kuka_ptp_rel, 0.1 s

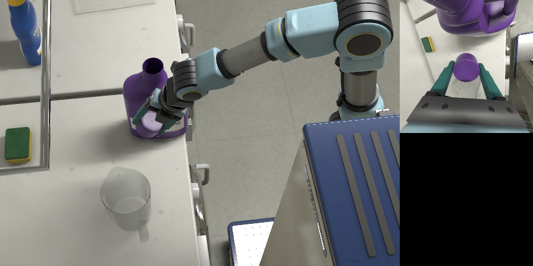R joints 20 6 11 123 -12 27 -74, 634 -232 205, 40 -14 -90, -87 25 -43, 57. Torso joints 652. Camera 610 487 1402, -7 -49 -87, -99 12 1

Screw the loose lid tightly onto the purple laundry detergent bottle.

PTP_REL {A1 0.73, A2 -0.97, A3 0.42, A4 -1.47, A5 1.02, A6 2.68, A7 -5.42}
GRIP(44.0)
